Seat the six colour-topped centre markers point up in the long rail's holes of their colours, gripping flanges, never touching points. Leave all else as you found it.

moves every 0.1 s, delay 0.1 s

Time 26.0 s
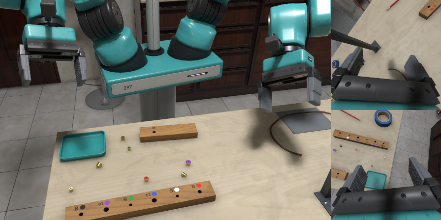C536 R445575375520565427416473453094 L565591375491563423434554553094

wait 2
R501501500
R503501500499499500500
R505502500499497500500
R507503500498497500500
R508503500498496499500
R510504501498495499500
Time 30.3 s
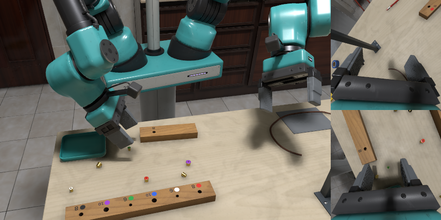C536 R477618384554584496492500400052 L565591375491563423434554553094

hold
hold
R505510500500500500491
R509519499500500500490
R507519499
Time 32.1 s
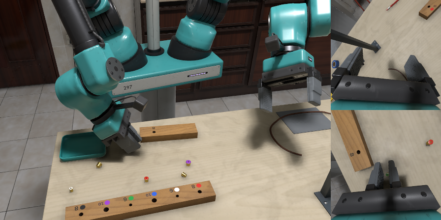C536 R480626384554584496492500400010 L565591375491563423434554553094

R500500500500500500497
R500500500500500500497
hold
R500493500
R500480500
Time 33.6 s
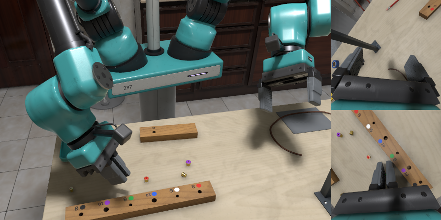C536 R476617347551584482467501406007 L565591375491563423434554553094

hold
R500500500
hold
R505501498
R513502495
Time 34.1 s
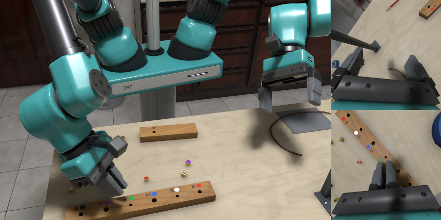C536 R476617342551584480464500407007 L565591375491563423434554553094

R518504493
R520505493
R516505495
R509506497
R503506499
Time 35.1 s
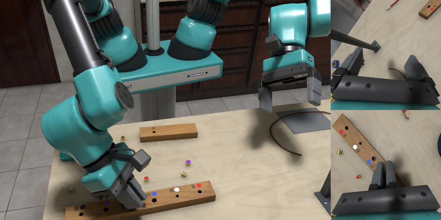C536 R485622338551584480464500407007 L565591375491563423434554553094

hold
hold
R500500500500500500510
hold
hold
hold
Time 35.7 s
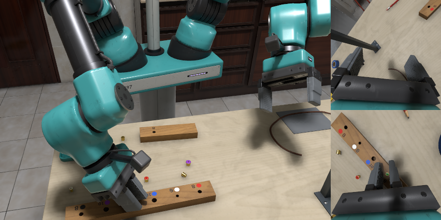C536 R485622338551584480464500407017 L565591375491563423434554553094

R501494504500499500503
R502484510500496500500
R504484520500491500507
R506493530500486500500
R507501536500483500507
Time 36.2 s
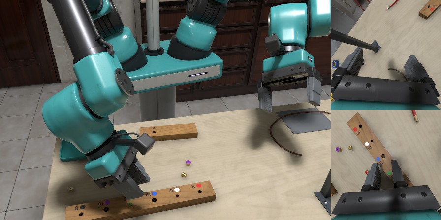C536 R486617345552584485473500404027 L565591375490563423434554553094

R508502538500482500500
R506502530501486500500
R503500514500493500500
hold
hold
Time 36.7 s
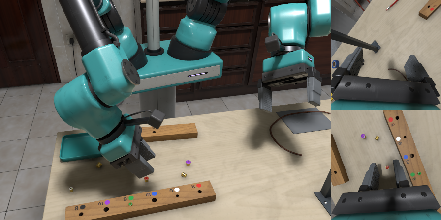C536 R489618359554584497496499400034 L565591375491563423434554553094

hold
R504510500501500500495
R508519500
R507520500500500500500
R504514500499500500497
R502508499
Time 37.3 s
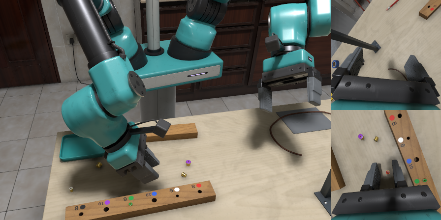C536 R492624359554584498496500400029 L565591375491563423434554553094

hold
R500500500
R500500500500500500495
R500500500
R500500500500500500496
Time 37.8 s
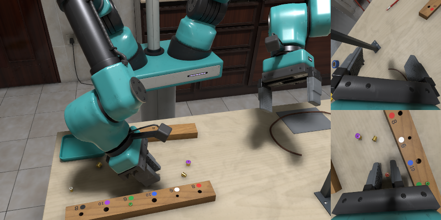C536 R492626359554584498496500400021 L565591375491563423434554553094

hold
hold
R500500500500500500495
hold
R500500500500500500497
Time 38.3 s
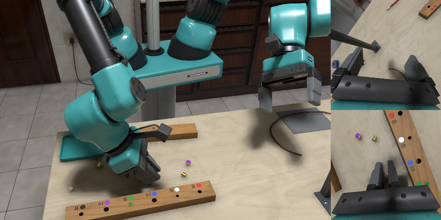C536 R492626359554584498496500400011 L565591375491563423434554553094

hold
R500500500500500500497
hold
R500492500
R500479500
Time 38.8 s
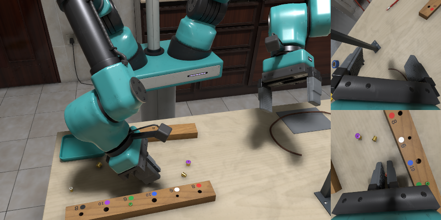C536 R492626359554584498496500400009 L565591375491563423434554553094

R509475495500502500500
R524484486500505500500
R538493480501507500500
R543498476500509500500
R534500481500507500500
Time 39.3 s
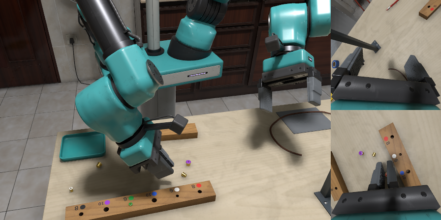C536 R502617353554584495490500401009 L565591375491563423434554553094

R517500491
hold
R500500500499501500500
hold
hold
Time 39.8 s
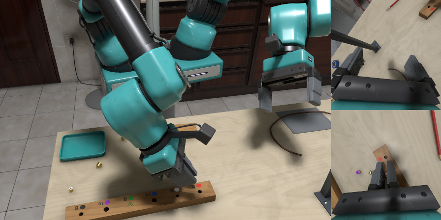C536 R510617348553584491483500401009 L565591375491563423434554553094

R509502499
R518503497
R522505497
R519505497
R513505498
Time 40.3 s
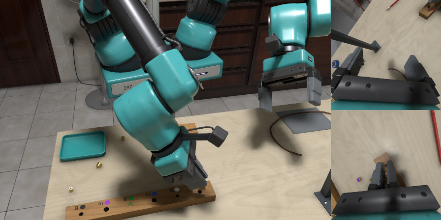C536 R518619347553584490483500402009 L565591375491563423434554553094

R506506499
R502505499
R500504500
R500503500
R500503500
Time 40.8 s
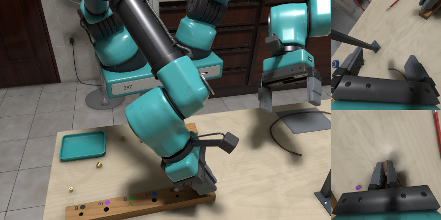C536 R520621347553584490483500402009 L565591375491563423434554553094

R500503500
hold
hold
hold
R500500500500500500510
hold
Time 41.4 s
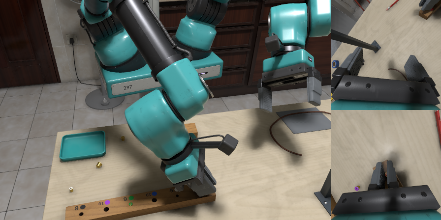C536 R520622347553584490483500402009 L565591375491563423434554553094

hold
hold
R499495504500499500500
R497485510500496500500
R494483521500492500509
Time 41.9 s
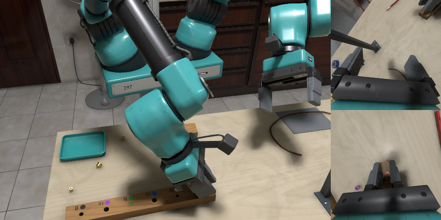C536 R520622347553584491483500401019 L565591375491563423434554553094

R489492536500487500500
R487501545500484500510
R486503547501483500500
R489502537501487500500
R494501518
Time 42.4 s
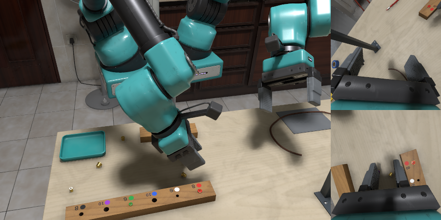C536 R514618369554584505510500400034 L565591375490563423434554553094

R498501504500498500500
hold
R500500500
R503505501501500500495
R507514501
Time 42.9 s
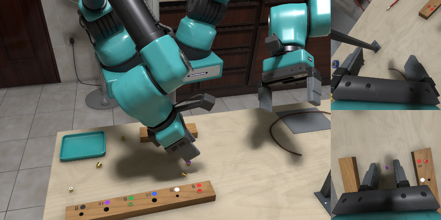C536 R513618371554584507513500401034 L565591375491563423434554553094

R508519501500500500494
R505517501
R502511500
R501505500
hold
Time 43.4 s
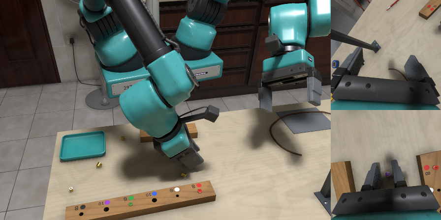C536 R516626371554584507513500401027 L565591375491563423434554553094

hold
R500500500500500500495
hold
hold
R500500500500500500496
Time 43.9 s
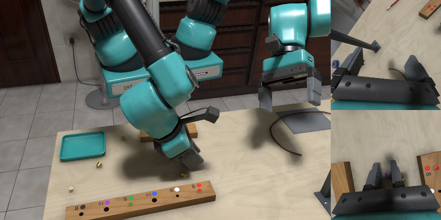C536 R516626372554584507513500401022 L565591375491563423434554553094

hold
hold
R500500500500500500495
hold
R500500500500500500496
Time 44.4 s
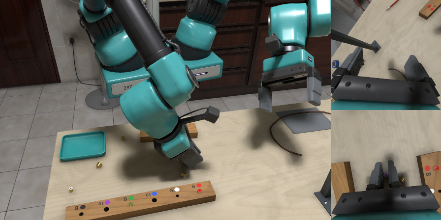C536 R516626372554584507513500401013 L565591375491563423434554553094

hold
R500500500500500500497
hold
R500493499500500500497
R500481499500500500497
R493476496500502500497
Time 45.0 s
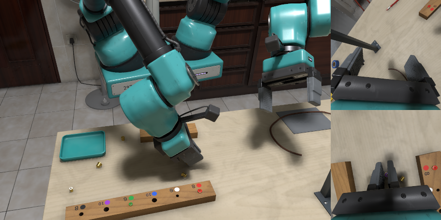C536 R516624371554584507513500401011 L565591375491563423434554553094

R481482488500505500500
R469490480500507500500
R463497476500509500497
R459499475500510500500
R459501475500510500500
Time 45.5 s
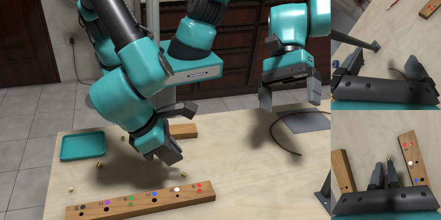C536 R502617362554584500501500400011 L565591375490563423434554553094

R459501474500510500500
R460500474500510500500
R459500474500510500500
R458500474500510500500
R459500474500510500500
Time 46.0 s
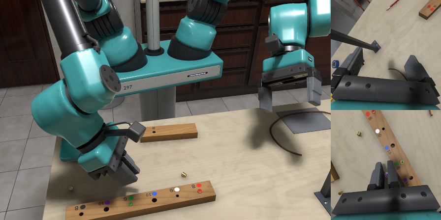C536 R479617349554584490482500402011 L565591375490563423434554553094

R459500474500510501500
R468501480500507501500
R485501491499503500500
hold
hold
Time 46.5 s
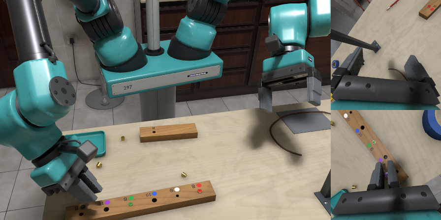C536 R464617339552584483470500405011 L565591375491563423434554553094

hold
R509501497
R518503495
R521505494
R519505495
R513505497
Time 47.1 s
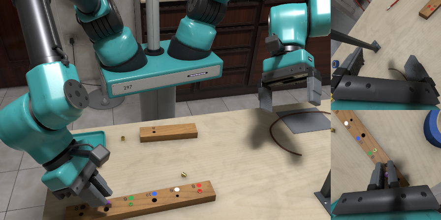C536 R470619337552584483470500405011 L565591375491563423434554553094

R506506498
R502505499
R500504499
R500503500
R500503500
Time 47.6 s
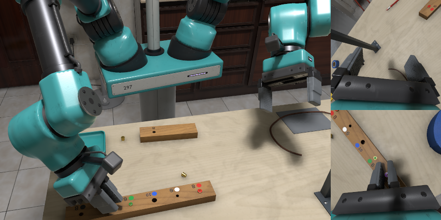C536 R473621336552584483470500405011 L565591375491563423434554553094

R500503500
hold
hold
hold
R500500500500500500510
hold
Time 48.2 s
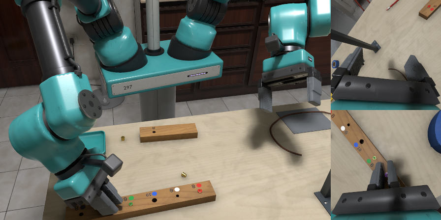C536 R473622336552584483470500405012 L565591375491563423434554553094

hold
hold
R498495501
R496485503
R487483509500500500505
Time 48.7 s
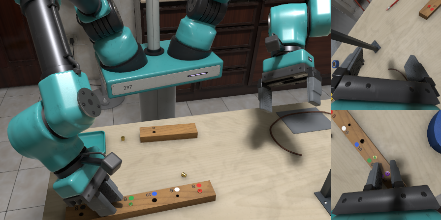C536 R473621337552584483470500405021 L565591375491563423434554553094

R475491516
R467500521501500500507
R466502522
R465502522500499500504
R465501522
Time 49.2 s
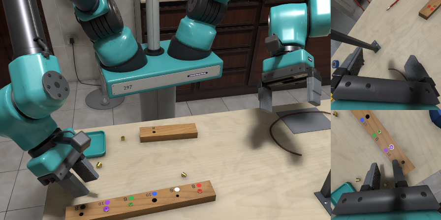C536 R456618348552584484470500405033 L565591375490563423434554553094

R473501517
R488501508
R498501502
hold
hold
R504509498500500500495
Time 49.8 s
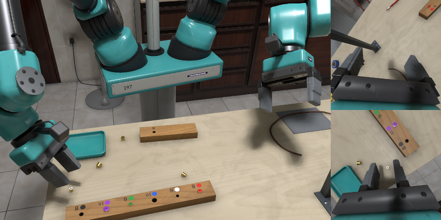C536 R449618352552584484471500404033 L565591375491563423434554553094

R508518497
R507520498500500500495
R504515499
R501508500
hold
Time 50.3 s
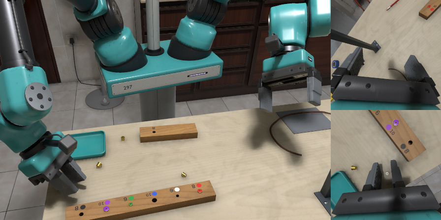C536 R452626351552584484471500404023 L565591375491563423434554553094

hold
R500500500500500500495
hold
R500500500500500500496
hold
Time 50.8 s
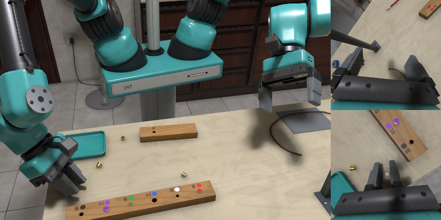C536 R451626352552584484470500404018 L565591375491563423434554553094

hold
R500500500500500500495
hold
R500500500500500500497
hold
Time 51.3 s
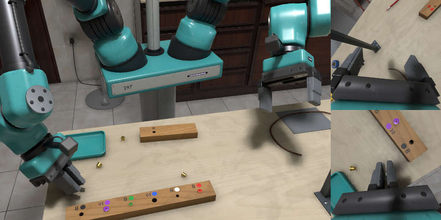C536 R451626352552584484470500404007 L565591375491563423434554553094

hold
hold
R500493500500500500497
R500481500
R507477499
R520482498
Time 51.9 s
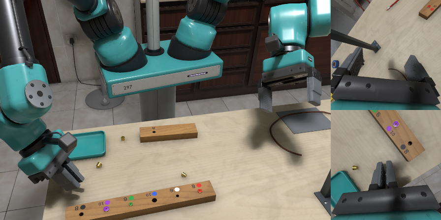C536 R452621352552584484470500405007 L565591375491563423434554553094

R533490497
R541496496
R545500496
R546500496
R546501496
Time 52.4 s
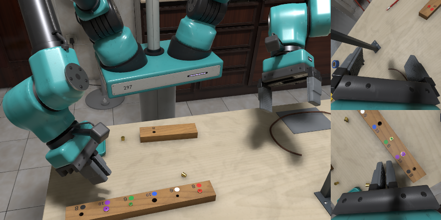C536 R472617349552584484470500404007 L565591375491563423434554553094

R545500496
R545500496
R546500496
R536501497
R516500498
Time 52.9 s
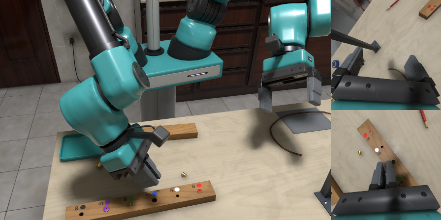C536 R497617347552584484471500404007 L565591375491563423434554553094

hold
hold
hold
R509502498
R518503495
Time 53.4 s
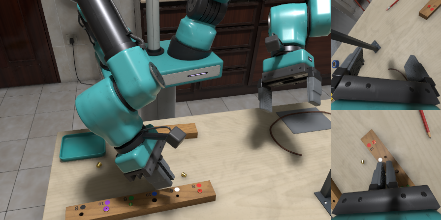C536 R499617346552584484470500405007 L565591375491563423434554553094

R521505494
R518505494
R512506497
R505505498
R502505499
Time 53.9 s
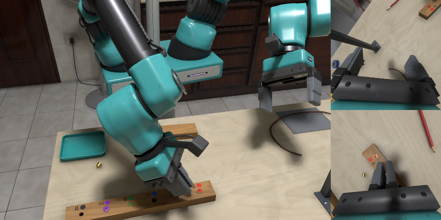C536 R508620344552584484470500404007 L565591375491563423434554553094

R501504500
R500504500
R499504500
hold
hold
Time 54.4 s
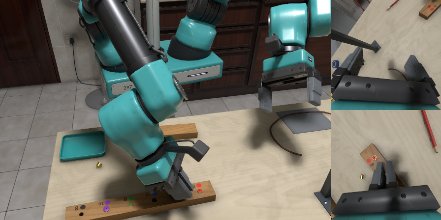C536 R508622344552584484470500404007 L565591375491563423434554553094

hold
R500500500500500500510
hold
hold
hold
R501496501498496502500
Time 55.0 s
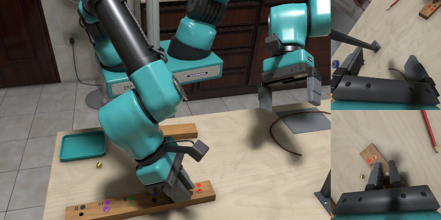C536 R508622344552584484470500404017 L565591375491563423434554553094

R501490502495490504500
R501488503493486506500
R500491504492484506500
R501494506492484506500
R501496507493484506500
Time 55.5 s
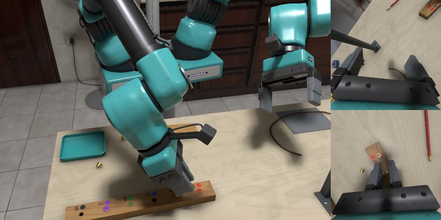C536 R508618345548587486493487401017 L565591375491563423434554553094

R502498508493484506500
R501499508493484506500
R501499508493484506500
R501500508493484506500
R501501508493484506500
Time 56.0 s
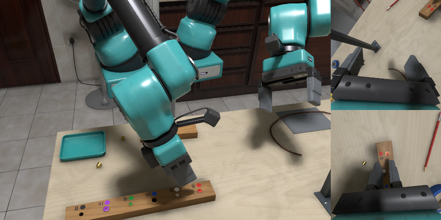C536 R509617350541590488528474408017 L565591375491563423434554553094

R500502507494484506500
R499502507495483505500
R500502506495483505500
R500501506495483505500
R500502506495483506500
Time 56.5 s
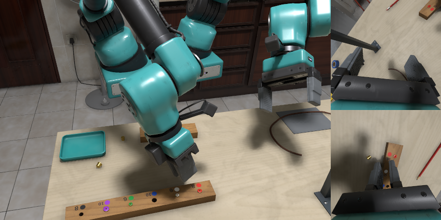C536 R509618353536593490556470423017 L565591375491563423434554553094

R499502506495483506500
R499502506495483505500
R498501505495483505500
R498501505495483505500
R499502505495483505500
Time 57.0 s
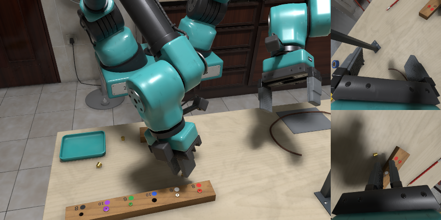C536 R509619357529595492582471451017 L565591375491563423434554553094

R499502505496483505500
R499501505497482505500
R498501505498482505500
R498501505498483505500
R498501504497483504500
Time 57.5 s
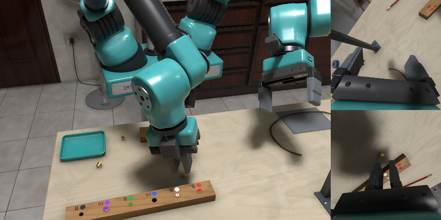C536 R508619360522597495596478483017 L565591375491563423434554553094

R499501504497482504500
R498501504497482505500
R498501504497482505500
R498501504498482505500
R498501503498483504504
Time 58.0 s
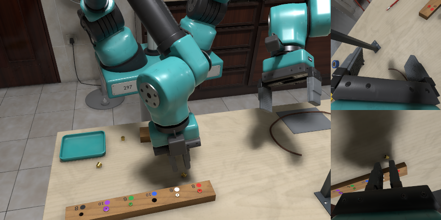C536 R507620362516599496598485515017 L565591375491563423434554553094

R498501503499482504500
R498502503500482504506
R499502503500482504500
R499502503499482504504
R499501503499482504500
